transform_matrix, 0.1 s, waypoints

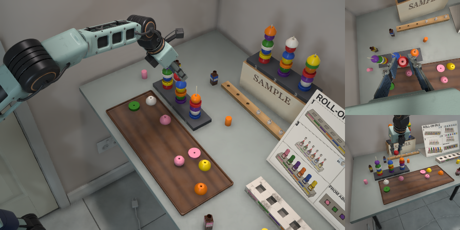R 793 22 216, 49 1 -87, 1 -100 0, 35. Camera 197 -749 1091, 39 53 -75, 80 -60 -1
matrix: 0.872 0.010 0.490 0.793 0.009 -1.000 0.005 0.022 0.490 0.000 -0.872 0.216; gripper: 0.035

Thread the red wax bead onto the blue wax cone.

matrix: 0.867 0.015 0.498 0.825 0.015 -1.000 0.005 0.051 0.498 0.003 -0.867 0.236; gripper: 0.031
